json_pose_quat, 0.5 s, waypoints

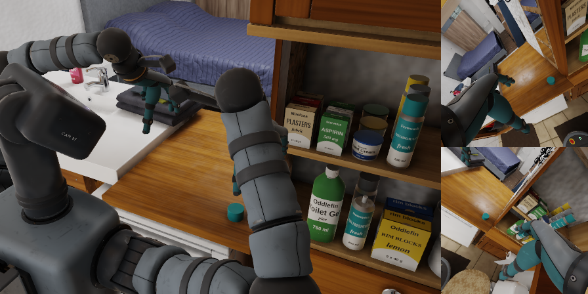R 261 -280 388, 0 0 -100, 100 0 0, 96, tips 15 -12 123, 21 106 124, 4 106 125, -13 107 122, -28 104 102. L 383 -13 377, 0 0 -100, -100 0 0, 96, tips 15 12 123, 24 -105 124, 6 -106 125, -10 -39 71, -22 -39 63. Camera -250 -459 777, 77 36 -53, 42 -91 0
{"right": {"position": [0.261, -0.280, 0.388], "rotation": [0.002, -0.707, -0.707, 0.000], "gripper": 0.096, "thumb": [0.015, -0.012, 0.123], "index": [0.021, 0.106, 0.124], "middle": [0.004, 0.106, 0.125], "ring": [-0.013, 0.107, 0.122], "little": [-0.028, 0.104, 0.102]}, "left": {"position": [0.383, -0.013, 0.377], "rotation": [0.000, 0.707, -0.707, -0.001], "gripper": 0.096, "thumb": [0.015, 0.012, 0.123], "index": [0.024, -0.105, 0.124], "middle": [0.006, -0.106, 0.125], "ring": [-0.010, -0.039, 0.071], "little": [-0.022, -0.039, 0.063]}}

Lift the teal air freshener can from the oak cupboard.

{"right": {"position": [0.273, -0.290, 0.374], "rotation": [0.018, -0.741, -0.671, -0.021], "gripper": 0.076, "thumb": [0.015, 0.003, 0.124], "index": [0.021, 0.090, 0.126], "middle": [0.004, 0.091, 0.125], "ring": [-0.013, 0.091, 0.122], "little": [-0.028, 0.095, 0.106]}, "left": {"position": [0.390, -0.019, 0.362], "gripper": 0.075, "thumb": [0.015, -0.003, 0.124], "index": [0.024, -0.089, 0.125], "middle": [0.006, -0.091, 0.125], "ring": [-0.010, -0.040, 0.066], "little": [-0.021, -0.039, 0.059]}}
